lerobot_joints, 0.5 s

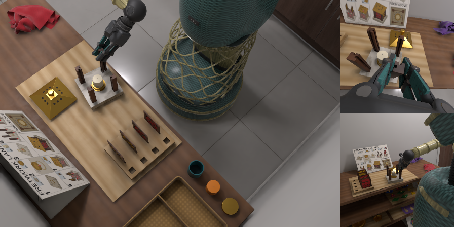R joints 123 46 73 137 66 89 110, 634 -138 151, 71 -16 -68, -30 -95 -8, 19. Torso joints 484. Camera 1115 534 1506, -32 -21 -92, -65 76 6
{"j1.pos": 123.4, "j2.pos": 45.7, "j3.pos": 73.2, "j4.pos": 136.8, "j5.pos": 65.5, "j6.pos": 88.9, "j7.pos": 110.0, "grip.pos": 17, "t1.pos": 483.6}

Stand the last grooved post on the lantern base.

{"j1.pos": 122.7, "j2.pos": 46.2, "j3.pos": 72.7, "j4.pos": 137.4, "j5.pos": 64.0, "j6.pos": 88.1, "j7.pos": 110.4, "grip.pos": 8, "t1.pos": 483.6}
